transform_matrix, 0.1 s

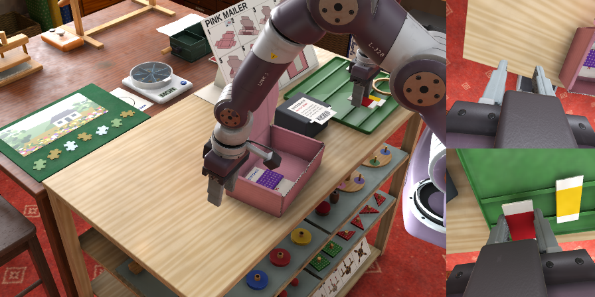R 382 -379 860, 1 -1 -100, -12 -99 1, 39. L 465 257 965, 14 0 -99, -3 -100 0, 40. Base. Camera 64 900 1689, 41 -66 -63, -85 -52 0
right matrix: 0.993 -0.121 0.009 0.382 -0.120 -0.993 -0.009 -0.379 0.010 0.008 -1.000 0.860; gripper: 0.039
left matrix: 0.990 -0.030 0.136 0.465 -0.030 -1.000 -0.003 0.257 0.136 -0.001 -0.991 0.965; gripper: 0.040
base: 0.000 0.000 0.000

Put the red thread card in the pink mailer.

right matrix: 0.999 -0.042 0.009 0.393 -0.042 -0.999 -0.007 -0.350 0.009 0.007 -1.000 0.905; gripper: 0.034
left matrix: 0.990 -0.030 0.137 0.465 -0.030 -1.000 -0.003 0.258 0.137 -0.001 -0.991 0.965
